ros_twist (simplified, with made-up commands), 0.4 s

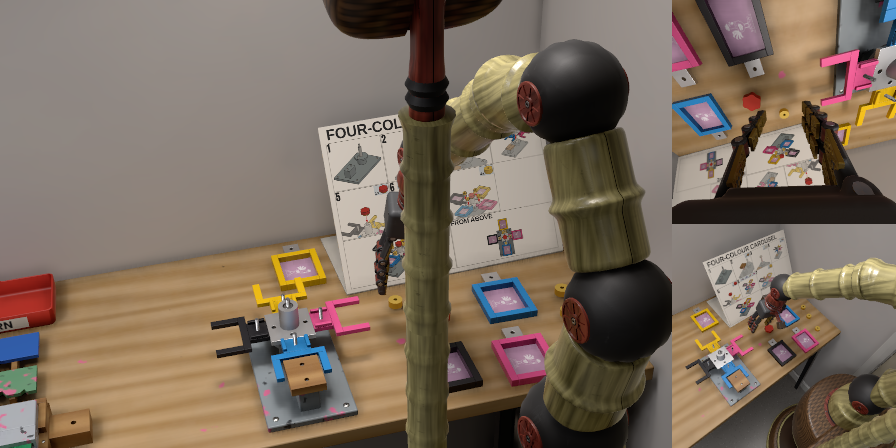R 490 131 108, 26 9 -96, 6 99 11, 58. Camera -799 341 1059, 84 -7 -54, -11 -99 -5

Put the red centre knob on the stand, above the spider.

twist: {linear: {x: 0.024, y: -0.112, z: -0.083}, angular: {x: -0.10, y: 0.54, z: -0.34}}
gripper: {position: 0.058}
